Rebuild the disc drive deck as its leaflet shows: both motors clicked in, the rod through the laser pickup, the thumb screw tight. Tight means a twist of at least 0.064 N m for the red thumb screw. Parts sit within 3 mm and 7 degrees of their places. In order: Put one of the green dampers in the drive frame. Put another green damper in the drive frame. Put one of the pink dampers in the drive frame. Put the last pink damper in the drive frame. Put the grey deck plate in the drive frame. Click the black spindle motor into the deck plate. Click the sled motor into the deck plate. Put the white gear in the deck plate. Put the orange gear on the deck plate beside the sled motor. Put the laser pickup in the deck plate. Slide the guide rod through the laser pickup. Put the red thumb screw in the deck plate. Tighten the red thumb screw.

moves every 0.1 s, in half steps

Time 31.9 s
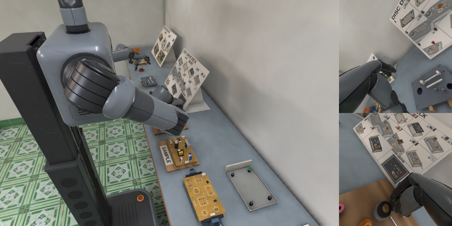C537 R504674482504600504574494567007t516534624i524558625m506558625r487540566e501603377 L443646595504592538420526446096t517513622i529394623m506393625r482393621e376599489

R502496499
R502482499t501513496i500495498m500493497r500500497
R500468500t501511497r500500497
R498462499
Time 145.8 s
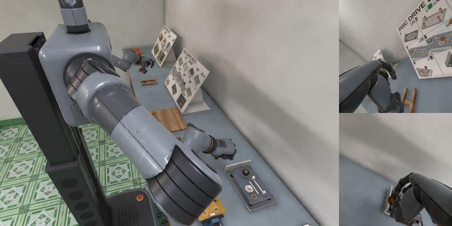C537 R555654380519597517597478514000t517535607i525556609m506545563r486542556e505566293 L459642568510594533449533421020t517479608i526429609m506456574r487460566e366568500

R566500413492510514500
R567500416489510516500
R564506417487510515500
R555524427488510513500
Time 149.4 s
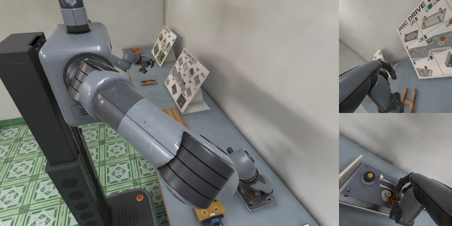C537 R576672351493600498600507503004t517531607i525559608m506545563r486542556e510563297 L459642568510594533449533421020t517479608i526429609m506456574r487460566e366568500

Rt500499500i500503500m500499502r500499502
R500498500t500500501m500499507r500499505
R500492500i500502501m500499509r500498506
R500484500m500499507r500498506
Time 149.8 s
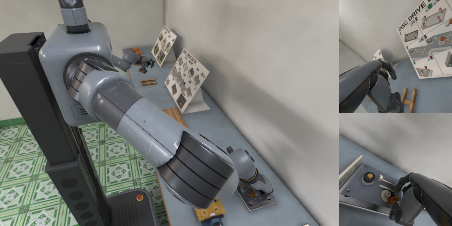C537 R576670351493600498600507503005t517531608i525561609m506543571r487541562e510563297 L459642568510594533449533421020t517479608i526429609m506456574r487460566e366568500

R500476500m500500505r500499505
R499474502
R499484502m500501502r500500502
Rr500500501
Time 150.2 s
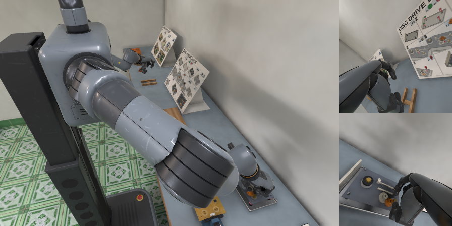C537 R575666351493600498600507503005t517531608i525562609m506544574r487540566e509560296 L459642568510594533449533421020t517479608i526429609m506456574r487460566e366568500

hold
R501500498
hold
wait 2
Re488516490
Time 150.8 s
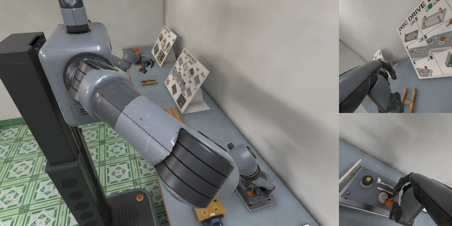C537 R576666351493600498600507503005t517531608i525562609m506544574r487540566e509560296 L459642568510594533449533421020t517479608i526429609m506456574r487460566e366568500

Re478534483
Re472544481
R500500500500498500500e472542483
R500500500e476540489
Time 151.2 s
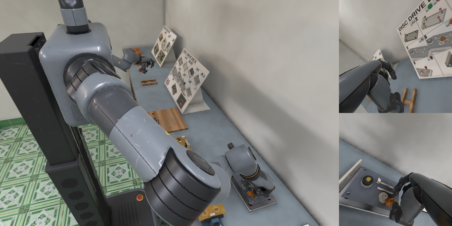C537 R575666351493600498600507504005t517531608i525562609m506544574r487540566e504568292 L459642568510594533449533421020t517479608i526429609m506456574r487460566e366568500

Re474542490
Re471548491
Re469550493
Re468554497
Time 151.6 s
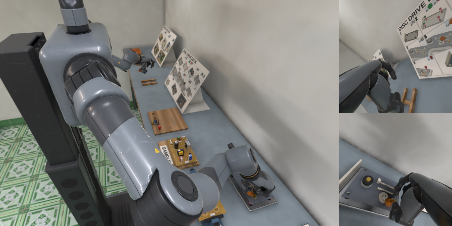C537 R576666351493600498600507504005t517531608i525562609m506544574r487540566e498578291 L459642568510594533449533421020t517479608i526429609m506456574r487460566e366568500

Re466558502
Re463560506
Re463562512
Re461566518
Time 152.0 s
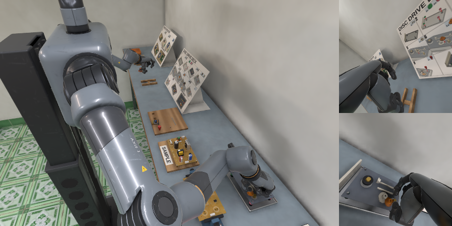C537 R576666351493600498600507504005t517531608i525562609m506544574r487540566e491590292 L459642568510594533449533421020t517479608i526429609m506456574r487460566e366568500

R500500500e460568523
Re459570532
Re468556530
R500500500
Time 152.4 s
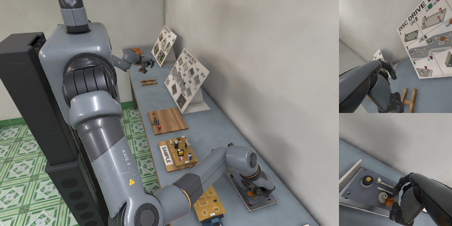C537 R575666351493600499600507504005t517531608i525562609m506544574r487540566e482604297 L459642568510594533449533421020t517479608i526429609m506456574r487460566e366568500

hold
hold
hold
R491474508504486495500t500497500i500503500
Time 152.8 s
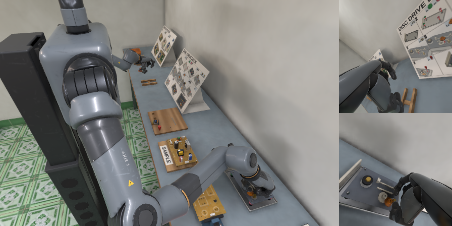C537 R576666351493600498600507504005t517531608i525562609m506544574r487540566e482605298 L459642568510594533449533421020t517479608i526429609m506456574r487460566e366568500

R482452518507470490500
R471452529508464488500i500503500
R463466539507464490500
R459480546505464489500
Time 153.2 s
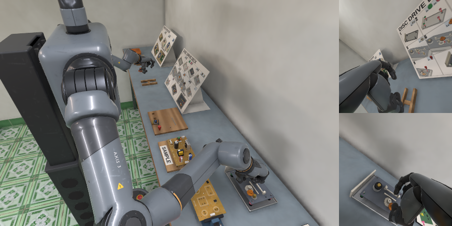C537 R569657358502600503595497531010t517528608i526565609m506544574r487540566e478599291 L459642568510594533449533421020t517479608i526429609m506456574r487460566e366568500

R456490549506464487500
R454496549506464487500
R454498549506464487500
R454500549503464489500
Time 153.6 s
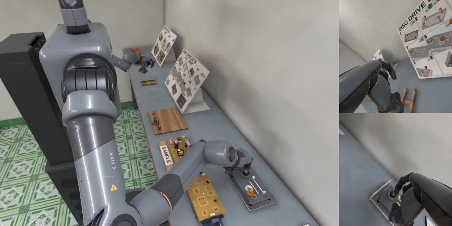C537 R560656369510599509583487555010t517528608i526565609m506544574r487540566e474597288 L459642568510594533449533421020t517479608i526429609m506456574r487460566e366568500

R455502551503464489500
R455502551502464488500
R454502551502464488500
R454500551499464489500
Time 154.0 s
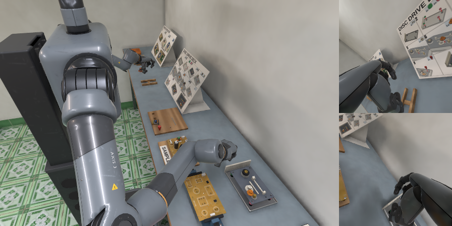C537 R550656380516598513564479574010t517528608i526565609m506544574r487540566e474596287 L459642568510594533449533421020t517479608i526429609m506456574r487460566e366568500

R454500551497464491500
R455500553496464493500
R455502553494464492500
R455500553493462494500
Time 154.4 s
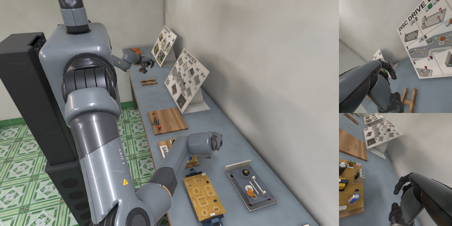C537 R540656392520597514540479589010t517528608i526565609m506544574r487540566e479594288 L459642568510594533449533421020t517479608i526429609m506456574r487460566e366568500

R455500553493462494500
R455500553495462494500
R453500553495464494500
R453500553493464494500
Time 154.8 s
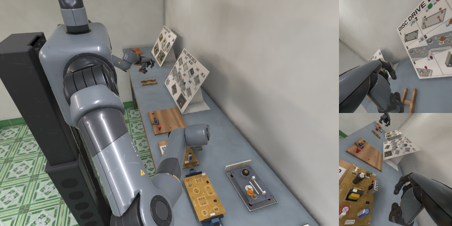C537 R530656404520597515513482598010t517528608i526565609m506544574r487540566e488592291 L459642568510594533449533421020t517479608i526429609m506456574r487460566e366568500

R452500555493462494500
R455498553493462496500
R455498553493462496500
R455500553493462494500
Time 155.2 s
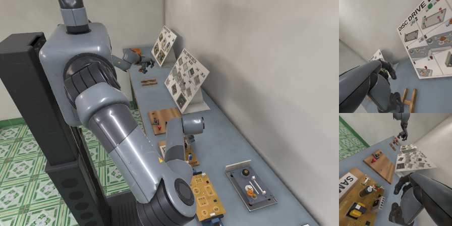C537 R521656415521597516483488598010t517528608i526565609m506544574r487540566e499591298 L459642568510594533449533421020t517479608i526429609m506456574r487460566e366568500

R454500555493464494500
R455500553493464496500
R453500553495462496500
R453500553495462494500
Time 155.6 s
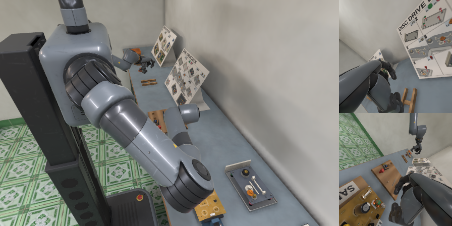C537 R510656427520596517457493590010t517528608i526565609m506544574r487540566e509591310 L459642568510594533449533421020t517479608i526429609m506456574r487460566e366568500

R454498555493464494500
R454498555491464495500
R455498553490462497500
R455500553489464501500
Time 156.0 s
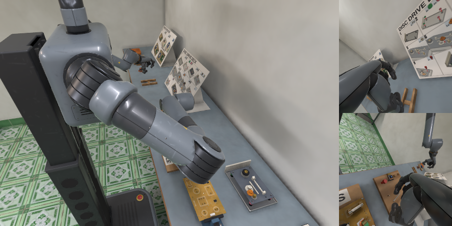C537 R501656439519597517433500575010t517528608i526565609m506544574r487540566e518591326 L459642568510594533449533421020t517479608i526429609m506456574r487460566e366568500

R457500554489464503500
R457498552488464505500
R457498552488464505500
R457498552488464505500
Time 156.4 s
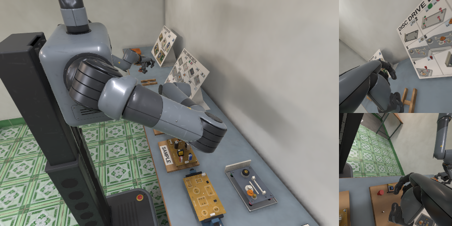C537 R491656450512599512416504554010t517528608i526565609m506544574r487540566e523588346 L459642568510594533449533421020t517479608i526429609m506456574r487460566e366568500

R459500553488464507500
R459504553489466507500
R459510553489466507500
R463520547489464509500
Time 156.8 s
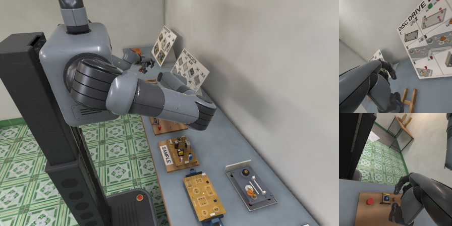C537 R482658461504600506404503529010t517528608i526565609m506544574r487540566e520587367 L459642568510594533449533421020t517479608i526429609m506456574r487460566e366568500

R467530542491464510500
R476540532491468508500
R486544519494472507500e457500568
R493528508496484505500
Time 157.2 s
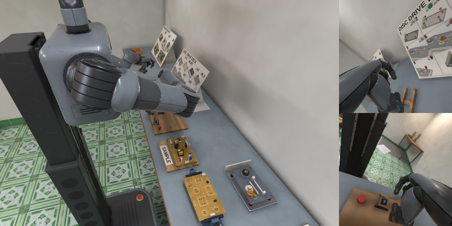C537 R477666467497600500400497507010t517528608i526565609m506544574r487540566e510589385 L459642569510594533449533421020t517479608i526429609m506456574r487460566e366568500

R499508502
hold
hold
hold
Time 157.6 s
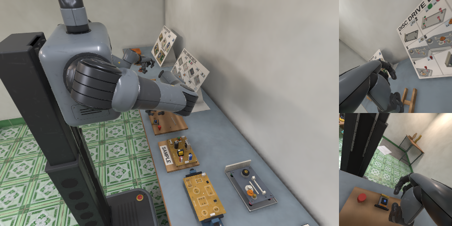C537 R477666467497600500400497506010t517528608i526565609m506544574r487540566e509589386 L459642568510594533449533421020t517479608i526429609m506456574r487460566e366568500

hold
R497522489
R496542478501500498500
R499544483
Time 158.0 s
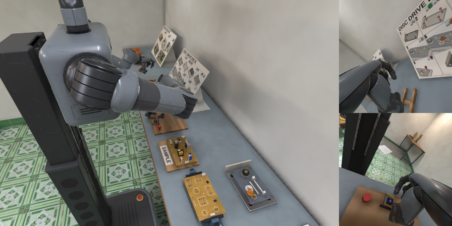C537 R477672464498600500400498506010t517528608i526565609m506544574r487540566e508591385 L459642569510594533449533421020t517479608i526429609m506456574r487460566e366568500

R500532494
R500518500
R500506500
hold
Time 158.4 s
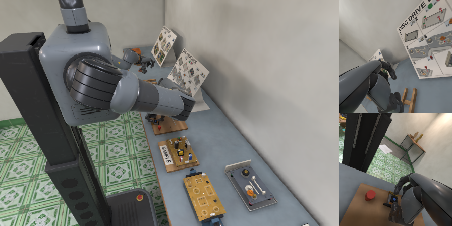C537 R477676464498600500400498506010t517528608i526565609m506544574r487540566e507593385 L459642569510594533449533421020t517479608i526429609m506456574r487460566e366568500

hold
hold
Rt500505500i499495500
hold
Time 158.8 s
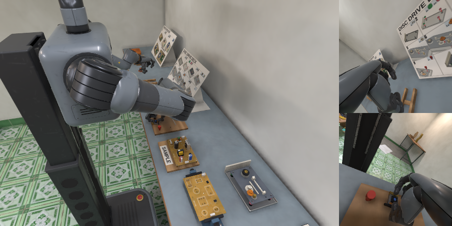C537 R477675464498600500400498506007t517530608i525563609m506544574r487540566e507593385 L459642568510594533449533421020t517479608i526429609m506456574r487460566e366568500

Ri499494500
Ri499494500
Rt500496500i500499500
Rt501500499i500498498
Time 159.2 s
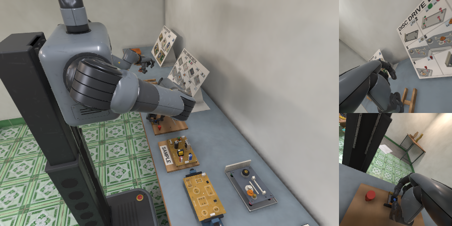C537 R477675464498600500400498506004t517530608i525559610m506544574r487540566e507593385 L459642568510594533449533421020t517479608i526429609m506456574r487460566e366568500

Rt501502498i500498497m500500497r500501498
Rt501504499i500496498r500500497
Rm500500497
Rt500503499i499495499m500500497r500500497
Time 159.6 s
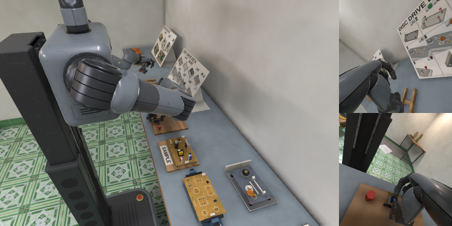C537 R477675464498600500400498506003t517531607i525558609m506544571r487540563e507593385 L459642568510594533449533421020t517479608i526429609m506456574r487460566e366568500

Rt500505498i499495498m500500497
Rt501506498i500494497m500500497r500500497
R500494500t501507498i500493497m500500497r500501497
R500482500
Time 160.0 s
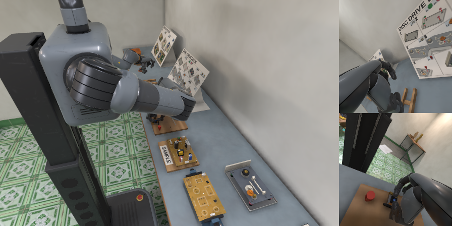C537 R477674464498600500400498506003t517531608i525557609m506544567r487541560e507593385 L459642569510594533449533421020t517479608i526429609m506456574r487460566e366568500

R500470500t501508497i499492496m500500497r500501498
R500460500e518480495
R500466500t501509496i499492495m500501498r500501498e518480497
R500482500
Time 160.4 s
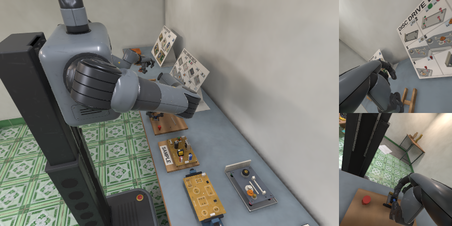C537 R477668464498600500400498506003t517531608i525557609m506545565r487542558e510589384 L459642568510594533449533421020t517479608i526429609m506456574r487460566e366568500

hold
hold
hold
R504474493503514497500
R513450483507528492500
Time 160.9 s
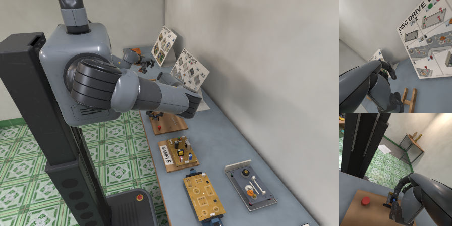C537 R477665464499600501401499510003t517531608i525557609m506545564r486542557e513588381 L459642569510594533449533421020t517479608i526429609m506456574r487460566e366568500

R523446471511534491500
R530456461511536493500
R538470455511536493500
R543482454512534493500
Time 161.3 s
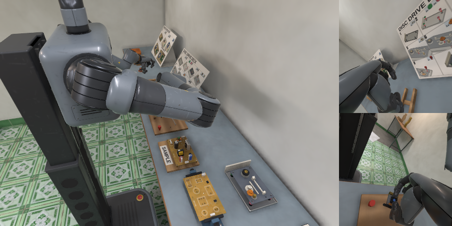C537 R484656456507599508407504536003t517531608i525557609m506545564r486542557e523583363 L459642568510594533448533421020t517479608i526429609m506456574r487460566e366568500

R546492451512534495500
R546498449512536495500
R546500449512536495500
R546500449513534498500
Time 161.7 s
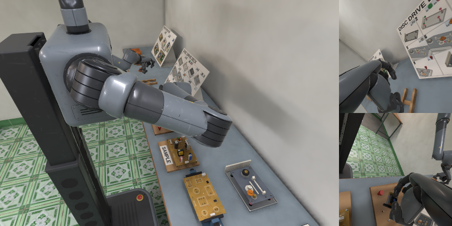C537 R494655446514598514420503560003t517531608i525557609m506545564r486542557e525582343 L459642568510594533449533421020t517479608i526429609m506456574r487460566e366568500

R546500449513534498500
R548502450511536497500
R549502448511536499500
R551500448510536503500
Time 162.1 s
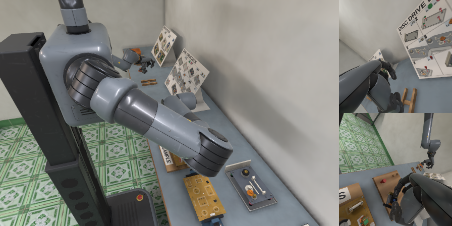C537 R505654435519596518438497579003t517531608i525557609m506545564r486542557e520585323 L459642568510594533449533421020t517479608i526429609m506456574r487460566e366568500

R551500448509536505500
R551500448508536507500
R551502448508536507500
R551502448507536506500
